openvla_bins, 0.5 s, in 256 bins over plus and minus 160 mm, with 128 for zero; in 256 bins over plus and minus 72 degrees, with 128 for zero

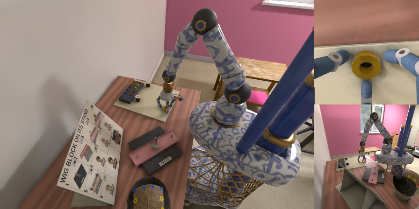R 58 20 1099, -2 70 71, -83 38 -41, 56, tips 0 -36 146, 31 18 147, -32 18 146. Base. Camera 823, 2 -70 -71

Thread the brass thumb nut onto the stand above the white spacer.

128 129 129 128 128 128 81 128 134 128 123 125 128 134 125 128 128 128 128
